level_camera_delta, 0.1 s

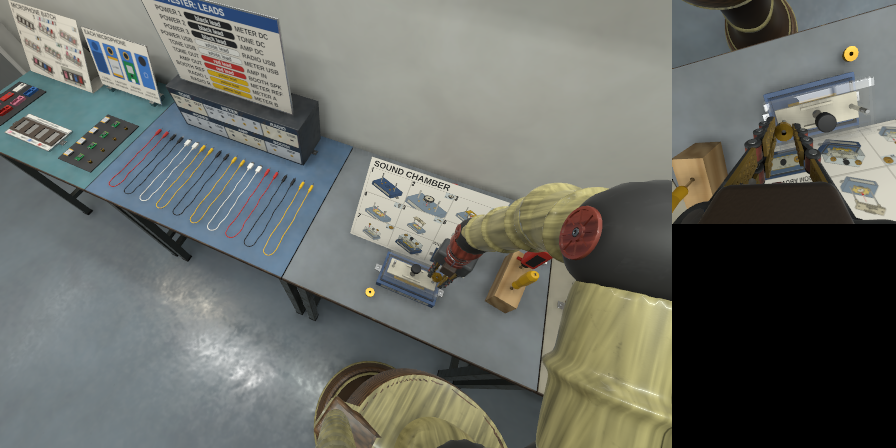R 307 865 287, 0 100 0, -81 0 58, 26. Base. Camera 986, 0 88 47, 100 0 0

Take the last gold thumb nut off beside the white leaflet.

R501500500500487500492 B500500500
